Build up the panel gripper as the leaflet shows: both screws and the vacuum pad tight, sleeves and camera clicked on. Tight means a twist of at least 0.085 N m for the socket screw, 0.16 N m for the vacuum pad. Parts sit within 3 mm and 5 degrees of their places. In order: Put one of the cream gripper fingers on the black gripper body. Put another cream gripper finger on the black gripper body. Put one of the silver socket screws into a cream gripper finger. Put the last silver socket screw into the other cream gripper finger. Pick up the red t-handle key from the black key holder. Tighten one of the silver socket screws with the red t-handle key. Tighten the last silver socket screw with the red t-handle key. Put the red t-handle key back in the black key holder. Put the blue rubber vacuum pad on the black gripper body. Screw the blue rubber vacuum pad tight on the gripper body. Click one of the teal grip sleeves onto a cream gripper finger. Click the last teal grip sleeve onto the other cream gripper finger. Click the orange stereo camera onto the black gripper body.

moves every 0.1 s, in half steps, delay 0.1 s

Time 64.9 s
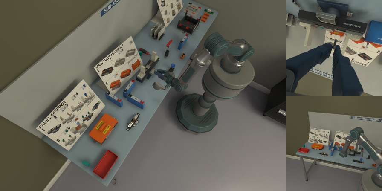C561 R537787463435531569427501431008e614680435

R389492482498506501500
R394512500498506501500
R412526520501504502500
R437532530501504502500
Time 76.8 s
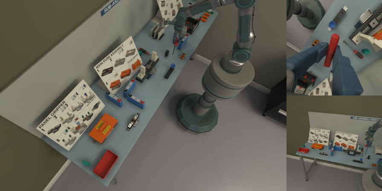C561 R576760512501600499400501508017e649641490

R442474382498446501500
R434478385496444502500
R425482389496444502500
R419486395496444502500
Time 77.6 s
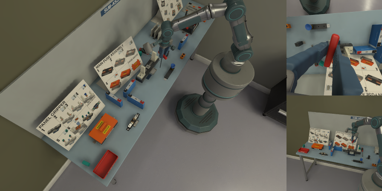C561 R544754470501600500424501435017e633649474

R385516439497444504500
R385524457499446503500
R396530481499454503500
R414532501499462503500
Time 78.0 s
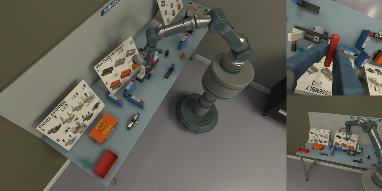C561 R521757459501600500454500411017e615666468

R443524511499478503500
R468516513
R487506506
hold
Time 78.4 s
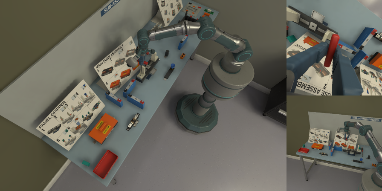C561 R510762461500600500466500406017e604681468

hold
hold
R503496496500476500500
R501496493498450501500
R506498493498420501500
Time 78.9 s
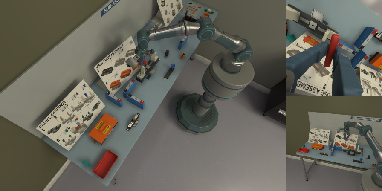C561 R509762461500600500471500404017e603682468

R510500498500400500500
R512500503500390500500
R513498505500388500500
R512498506500386500500
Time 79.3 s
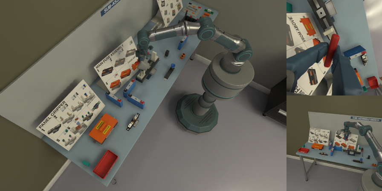C561 R510763460500600499536499407017e604681468

R510498506500386500500
R508500507502386499500
R506500508502386499500
R504500509502386499500
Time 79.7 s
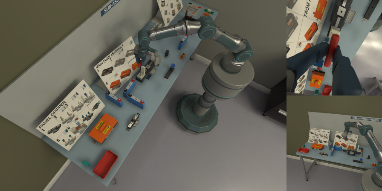C561 R511763461501600499593499462017e604680469

R502500510500386500500
R502498508500386500500
R499498507500386500500
R498498505503386501500
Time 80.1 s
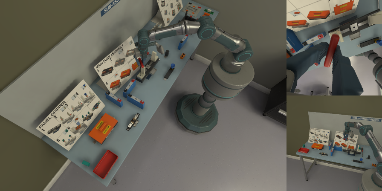C561 R511764463501600500591499542017e604681469

R498500505501390502500
R499498503501410502500
R499498503500434500500
R501498502500464500500
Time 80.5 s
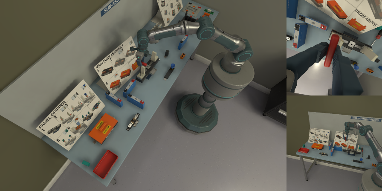C561 R510764464501600501538499593017e603682469

R503498501500486500500
hold
hold
hold
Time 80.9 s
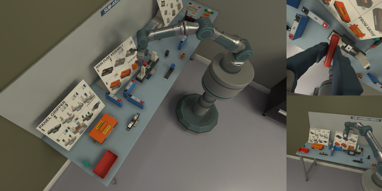C561 R510764465501600501522499598017e603683469

hold
R504498500500498500500
R504502500
R505506502
R504510500
R504506500
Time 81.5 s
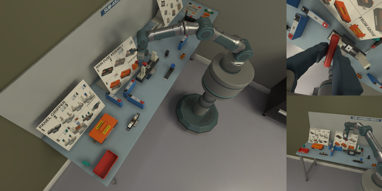C561 R510765465501600501521499598017e603683469

hold
hold
R504502500500524500500
R508504498500552500500
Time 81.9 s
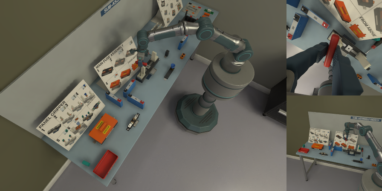C561 R510766465501600501521499598017e603683469

R510504498500586500500
R511504495500608500500
R510504493500622500500
R509504491500624500500
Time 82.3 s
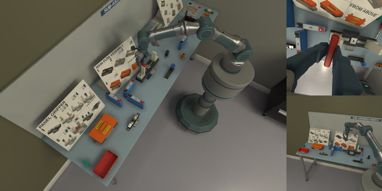C561 R511766464501600500568499573017e603682469

R507504492500624500500
R506504490497624499500
R505504491497624499500
R502504490498624501500
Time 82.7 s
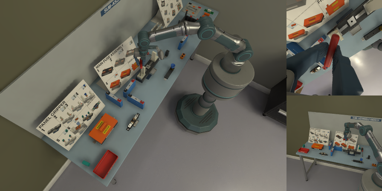C561 R511766462501600500600499494017e604681469

R499504489498624501500
R498504492498624501500
R497504493498624501500
R496504495496624502500
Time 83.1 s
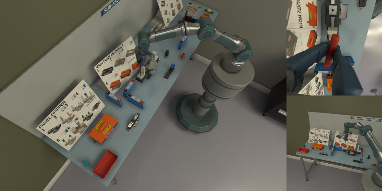C561 R511766461501600500559499419017e603682468

R494504496499624503500
R493504499499624503500
R494504501499624503500
R495504503499624503500
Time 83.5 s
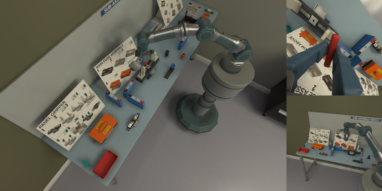C561 R509766460500600500476500403017e602684468

R495504504499624503500
R496504506501624502500
R499504507502624504500
R502504508502624504500
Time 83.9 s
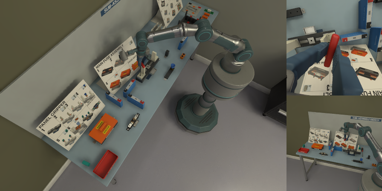C561 R507766462500600500410500457017e601686468

R502504510501624502500
R504504509501624502500
R506504508501624502500
R508504507503618501500
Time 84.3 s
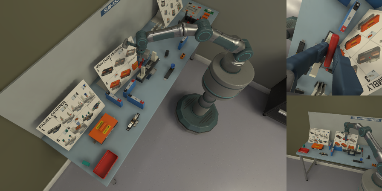C561 R507766463500600500409500542017e601685469

R507504506503584501500
R506504504502546499500
R505504502500526500500
R505504502500522500500
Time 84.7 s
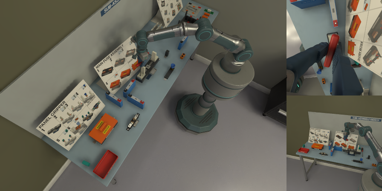C561 R508766464500600501449499586017e602685469

R505504502503522501500
R505504502503520501500
hold
hold
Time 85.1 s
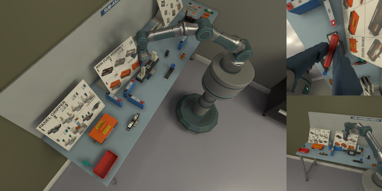C561 R508766464500600501463499593017e602684469

hold
R503496501
R503488501502498499500
R503486501503478501500
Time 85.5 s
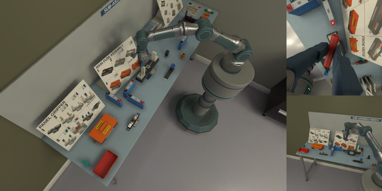C561 R508766464501600501464499593017e602684469

R503488496501450502500
R502492495500416500500
R497494495500392500500
R498498492498380501500
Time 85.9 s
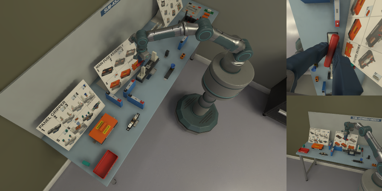C561 R508765464500600502428499569017e602684469

R500498491498378501500
R505496491498378501500
R505496491499378503500
R506496490499378503500
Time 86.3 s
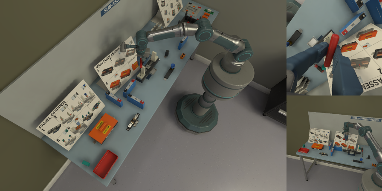C561 R507765462499600501401499490017e602685468

R509496491500378500500
R510496493500378500500
R511498495500376500500
R512498497499376498500
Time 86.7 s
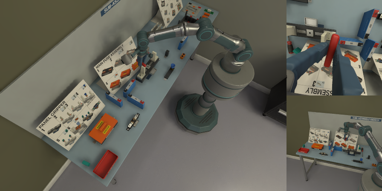C561 R508765461498600499444499417017e603683468

R514496498499378498500
R513496500500378500500
R512496503500376500500
R512496506500376500500
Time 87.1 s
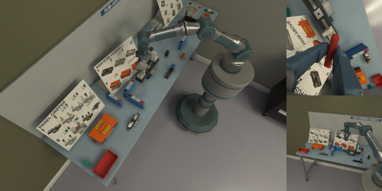C561 R510765460499600498529499404017e604681468

R510498506502378499500
R511496508502378499500
R509496509502376499500
R507496510500376500500
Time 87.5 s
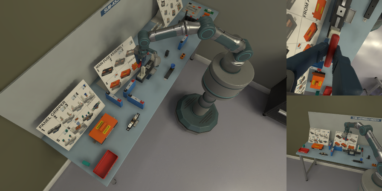C561 R511765462501600499592499461017e604681469

R504498509500378500500
R502498508502378499500
R500498509502382499500
R498496505500402500500
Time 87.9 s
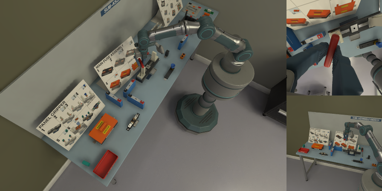C561 R511765463502600500589498546017e604681469

R500496504501428502500
R503496501501460502500
R504496500501484502500
hold
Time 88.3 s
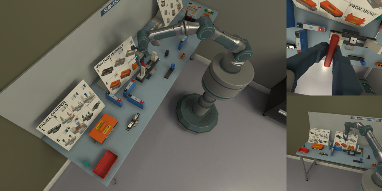C561 R511765464501600501560499580017e603682469

hold
R503504501500500500500
R504508500
R504508500
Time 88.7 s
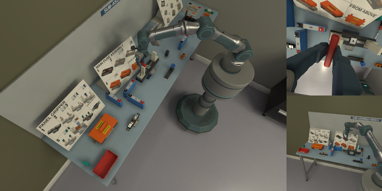C561 R510766464501600501559499580017e603682469

hold
hold
R504504498500524500500
R507504497500552500500
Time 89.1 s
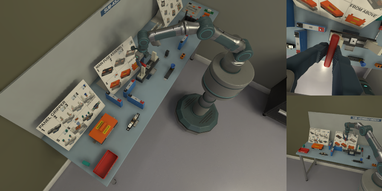C561 R511766464501600501560499580017e603682469

R508504494500586500500
R508504494500610500500
R507504492498622501500
R505504491498618501500
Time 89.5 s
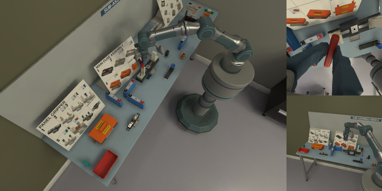C561 R511766463501600501596499528017e603682469

R505504491498592501500
R504504494498562501500
R503504496498546501500
R503504496498542501500
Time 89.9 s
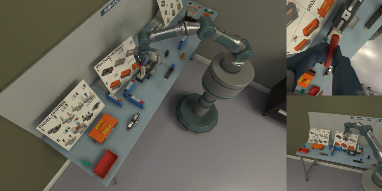C561 R511766462501600500595499470017e604681468

R502504495498542501500
R502504495498546501500
R499504494498574501500
R497504493498604501500
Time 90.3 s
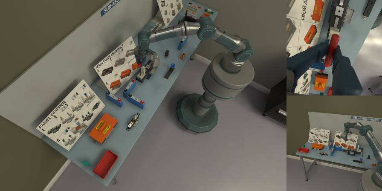C561 R511766461501600500580499441017e603681468

R497504493498620501500
R496504495499624503500
R494504496499624503500
R493504499499624503500
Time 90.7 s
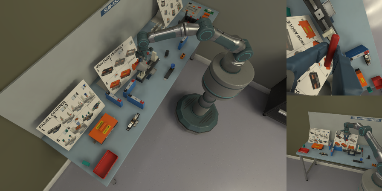C561 R510766460501600499509499400017e603683468

R494504501499624503500
R495504503499626503500
R495504504501626502500
R496504506501624502500
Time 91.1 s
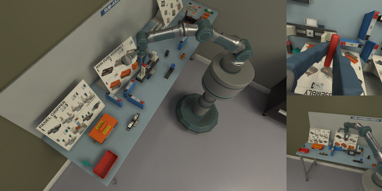C561 R508766461500600499429500430017e602685468

R499504507501624502500
R502504508502624504500
R504504509501624502500
R504504509501624502500
